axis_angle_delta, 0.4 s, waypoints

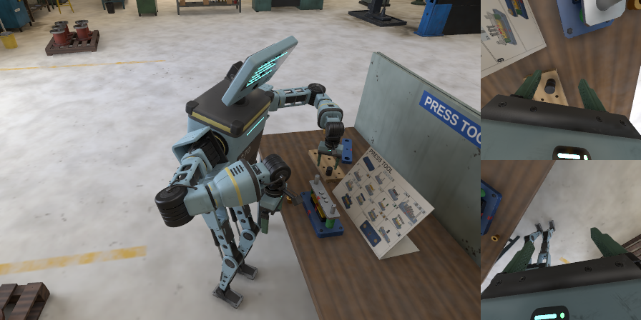R 345 -350 314, 0 1 -100, 0 -100 -1, 110. L 400 255 141, 0 -1 -100, -99 -14 0, 73. Base. Camera 582 -1029 1087, -37 71 -60, 89 46 0

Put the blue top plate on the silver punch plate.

right position: 0.0 0.0 0.0
left position: 1.7 14.8 -1.9; rotation: 0.26 0.00 0.97 1.5
base: 0.0 0.0 0.0
